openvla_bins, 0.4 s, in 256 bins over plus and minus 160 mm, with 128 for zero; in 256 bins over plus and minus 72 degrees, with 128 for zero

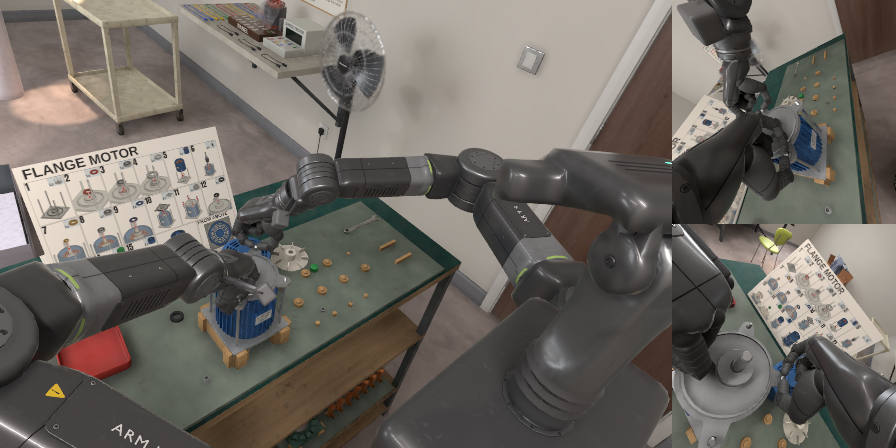R -161 48 893, -14 77 62, -92 -33 20, 0, tips 17 35 106, 21 55 108, 7 45 64, -10 43 56, -22 41 51. L -175 135 783, -14 72 68, -29 63 -72, 0, tips 17 -35 106, 23 -54 108, 6 -45 63, -10 -42 56, -22 -42 51. Base. Camera 1664, 17 -76 -62

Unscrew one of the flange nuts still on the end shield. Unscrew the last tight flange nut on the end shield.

128 127 128 133 105 112 0 129 129 127 128 128 128 128 129 127 128 128 128 128 128 128 128 129 128 132 106 111 0 128 128 128 128 128 128 128 128 128 128 128 128 128 128 128 128 128 128
